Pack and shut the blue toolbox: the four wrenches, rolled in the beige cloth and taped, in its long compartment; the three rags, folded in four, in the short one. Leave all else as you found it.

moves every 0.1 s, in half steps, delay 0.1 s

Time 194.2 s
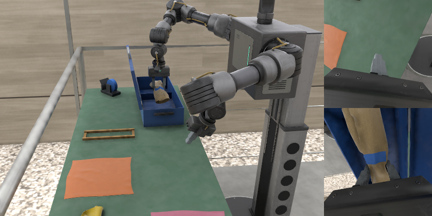C524 R495663668500600500401500486044e518564716 L526675550454585525588540524000e528593480

R501532502
R500536500
R502540499
R500542500
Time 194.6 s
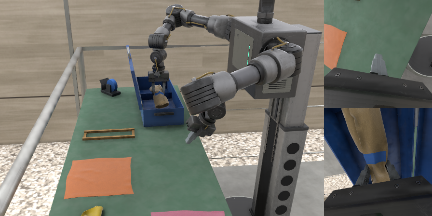C524 R494671670500600500401500486044e518571717 L526675550454585525588540524000e528593479

R500542500
R502544499
R501542498
R501540498
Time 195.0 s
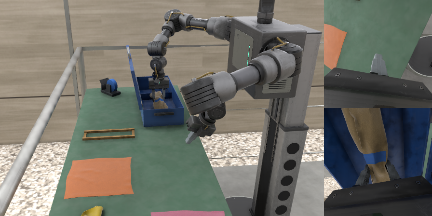C524 R494681670500600500401500487044e516578716 L526675550454585525588540524000e528593479

R500536500
R500534500e502536501
R500530500e502534501
R502522501e502522501
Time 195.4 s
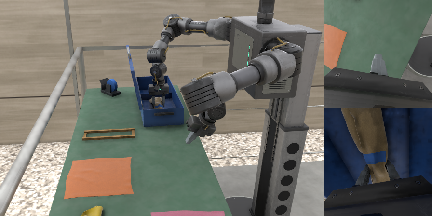C524 R494690669499600500401500486044e516585714 L526675550454585525588540525000e528593479

R502514499e499510498
R502506499e500502500
Re500500500
hold
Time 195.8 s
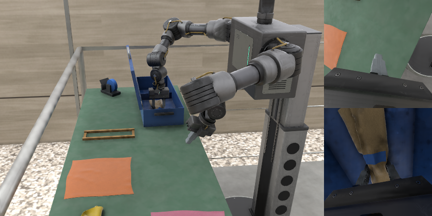C524 R494694670499600500401499486044e516588714 L526675550454585525588540524000e528593480

R500500500
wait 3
R500502500
R500504500
R500506500
hold
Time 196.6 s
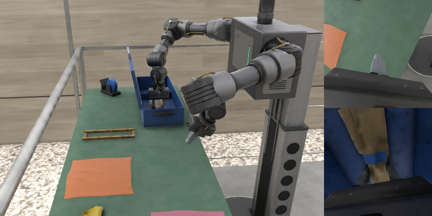C524 R494694670499600500401499487044e516588714 L526675550454585525588540524000e528593480

hold
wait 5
R500506500499500498508
hold
R500508500500500500517
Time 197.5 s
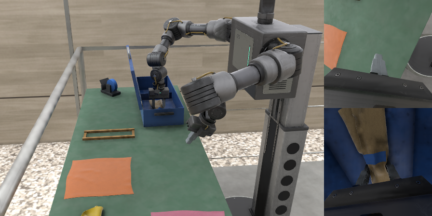C524 R494694670499600500401499486044e516588714 L526675550454585525588540524000e528593480

hold
hold
hold
R502506501500500500519
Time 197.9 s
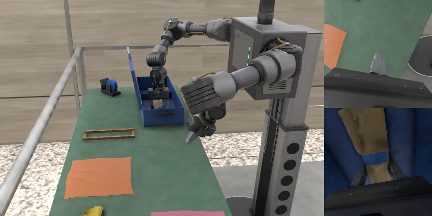C524 R494694669500600500401500486061e516588714 L526675550454585525588540525000e528593480

hold
hold
hold
R501506502501500502508
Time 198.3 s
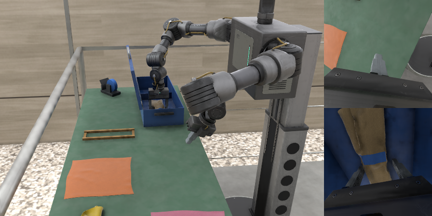C524 R494694669500600500401500487080e516588714 L526675550454585525588540525000e528593480

hold
R502504501
R502496501
R502484501
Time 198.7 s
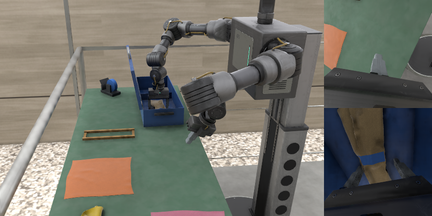C524 R494694669500600500401500487087e516588714 L526675550454585525588540524000e528593480

R500468500
R501458498
R501456496
R502458493501500502500
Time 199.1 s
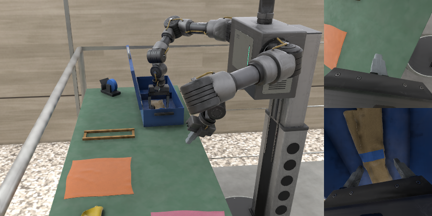C524 R495688669499600500401499487088e517585716 L526675550454585525588540524000e528593480

R507456488499500504500e502468499
R510454483500500506500
R513452480498500509500
R513458480499502511500
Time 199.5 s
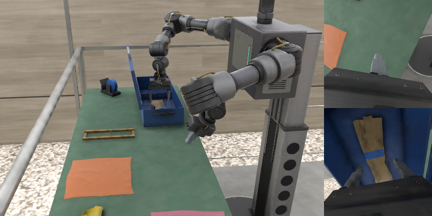C524 R496678667496600499401496487088e517578716 L526675550454585525588540524000e528593480

R510466483500502508500
R507476488500500506500
R504488493
hold
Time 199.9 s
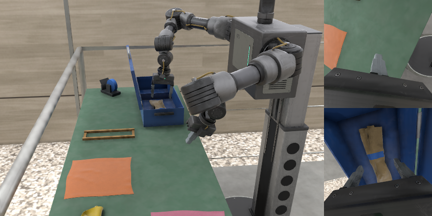C524 R498671663489599499401489487088e517575717 L526675550454585525588540525000e528593480

hold
R504486491499500498496 L496494486497500497500
R507468481499500498489 L492490471494502493514
R511456472501500498500 L488484456493504489507
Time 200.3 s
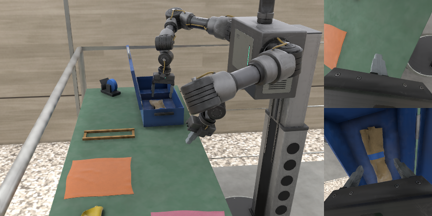C524 R499669662490599498401489487088e517574716 L526675549455586524589540524000e529592479

R514452465501500496486 L488484445490504486508
R512458460501500496500 L484486446490504486500
R510470458501500496494 L481490451490504486496
R508486452501502496500e472480449 L480494456490504486500
